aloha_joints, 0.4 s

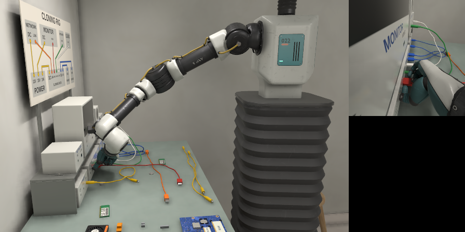R joints -21 63 53 -148 79 -9, 54 -744 28, -2 -57 -82, -100 -2 5, 16, tips 18 25 107, 17 68 107, 7 43 73, -10 41 63, -22 39 57. Torso joints 444. Base. Camera 1106 -346 470, -98 -7 -21, -7 100 0
[-0.373, 1.103, 0.923, -2.591, 1.374, -0.165, 0.16, 0.018, 0.025, 0.107, 0.017, 0.068, 0.107, 0.007, 0.043, 0.073, -0.010, 0.041, 0.063, -0.022, 0.039, 0.057, 0.444, 0.000, 0.000, 0.000]

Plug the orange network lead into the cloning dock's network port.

[-0.414, 1.125, 0.965, -2.557, 1.385, -0.138, 0.16, 0.018, 0.026, 0.106, 0.017, 0.068, 0.107, 0.007, 0.043, 0.074, -0.010, 0.040, 0.066, -0.021, 0.040, 0.059, 0.444, 0.000, 0.000, 0.000]
